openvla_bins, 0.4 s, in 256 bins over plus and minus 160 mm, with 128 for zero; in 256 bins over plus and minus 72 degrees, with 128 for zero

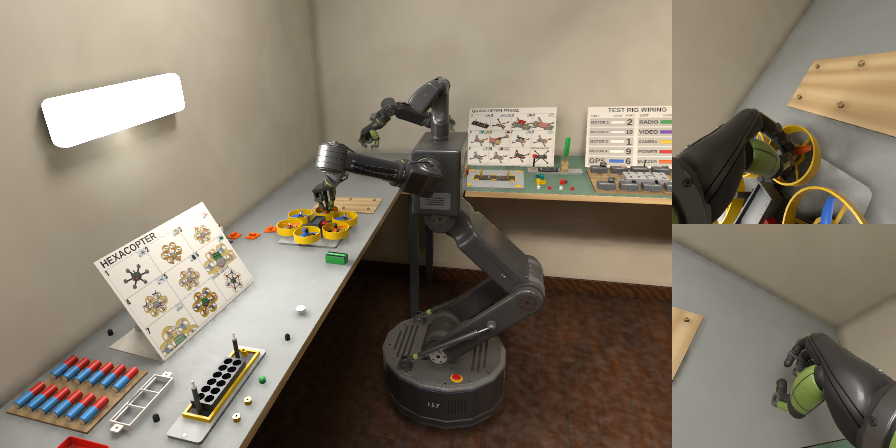R 156 -350 2256, 7 92 39, -77 -20 60, 11, tips 17 29 106, 18 65 108, 6 44 74, -10 40 66, -21 39 59. L -34 -68 1958, 5 90 43, 63 31 -71, 4, tips 19 -38 123, 23 -52 124, 6 -63 126, -9 -41 57, -22 -40 52. Base. Camera 1590, -8 -92 -39

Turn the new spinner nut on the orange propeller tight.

128 128 128 128 128 128 28 128 128 128 128 128 128 128 128 128 128 128 128 128 128 128 127 127 130 120 50 95 21 128 129 128 128 127 128 128 127 128 128 128 128 128 128 128 128 128 128
